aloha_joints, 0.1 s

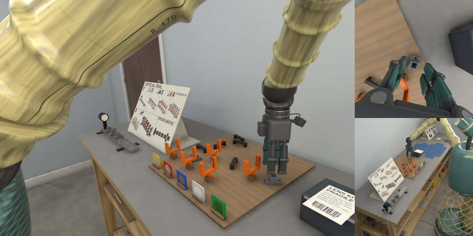R joints 151 53 1 107 -62 -53 86, 634 -547 935, -1 0 -100, -93 -37 1, 44. Torso joints 638. Base. Camera -7 -617 1284, 81 50 -30, 50 -86 -8
[2.642, 0.924, 0.013, 1.870, -1.085, -0.931, 1.500, 0.39, 0.638, 0.000, 0.000, 0.000]

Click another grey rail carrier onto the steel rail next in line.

[2.619, 0.921, 0.012, 1.870, -1.090, -0.907, 1.512, 0.39, 0.638, 0.000, 0.000, 0.000]
